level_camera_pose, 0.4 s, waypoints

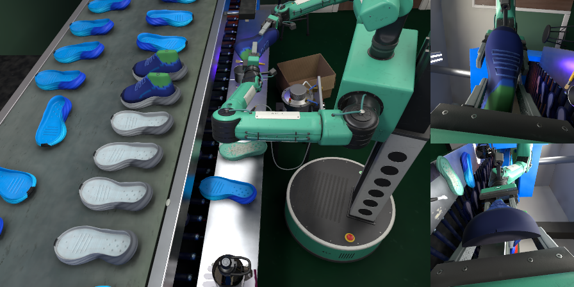R 117 880 1272, -56 10 -82, 6 -99 -16, 89. L 83 889 1223, 14 -13 98, -6 99 14, 54. Base. Camera 1920, -8 78 62, 99 11 0
R529720568444510418506401484089 L521722556514487598494599514054 B500500500

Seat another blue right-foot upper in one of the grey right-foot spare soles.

R529720567445508417507401486079 L521723556514487598494599514044 B498510500
